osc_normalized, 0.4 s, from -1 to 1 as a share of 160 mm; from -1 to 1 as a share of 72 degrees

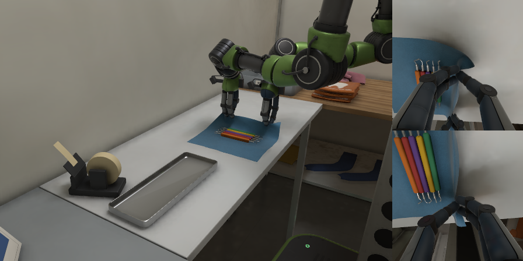R 310 49 53, 0 0 -100, 8 -100 0, 0, tips 0 -5 147, 12 5 148, -12 5 148. L 452 59 52, 0 0 -100, 8 -100 0, 0, tips 0 5 147, 12 -5 148, -12 -6 148. Base. Camera -139 1041 470, 56 -73 -39, -79 -61 1

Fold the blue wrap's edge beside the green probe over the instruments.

[-0.016, 0.254, 0.057, 0.000, 0.000, 0.000, 1.00, 0.000, 0.000, 0.000, 0.000, 0.000, 0.000, 0.000, 0.000, 0.000, -0.021, 0.254, 0.059, 0.000, 0.000, 0.000, 1.00, 0.000, 0.000, 0.000, 0.000, 0.000, 0.000, 0.000, 0.000, 0.000, 0.000, 0.000, 0.000]
